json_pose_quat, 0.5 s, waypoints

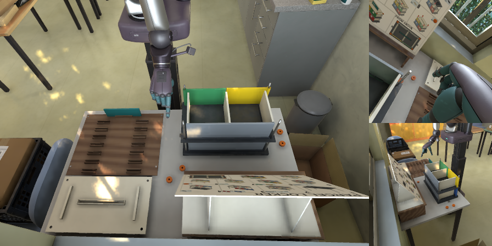R 395 102 298, 2 0 -100, 100 -3 2, 72, tips 15 -12 123, 16 106 124, 6 44 74, -10 40 66, -21 39 59. Base. Camera 920 215 917, -57 -7 -82, -3 100 -6
{"arm": {"position": [0.395, 0.102, 0.298], "rotation": [0.006, 0.716, 0.698, 0.009], "gripper": 0.072, "thumb": [0.015, -0.012, 0.123], "index": [0.016, 0.106, 0.124], "middle": [0.006, 0.044, 0.074], "ring": [-0.010, 0.040, 0.066], "little": [-0.021, 0.039, 0.059]}, "base": [0.000, 0.000, 0.000]}

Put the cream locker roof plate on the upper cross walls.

{"arm": {"position": [0.421, 0.077, 0.280], "rotation": [0.007, 0.716, 0.698, 0.010], "gripper": 0.056, "thumb": [0.015, -0.001, 0.124], "index": [0.016, 0.094, 0.126], "middle": [0.006, 0.043, 0.075]}}
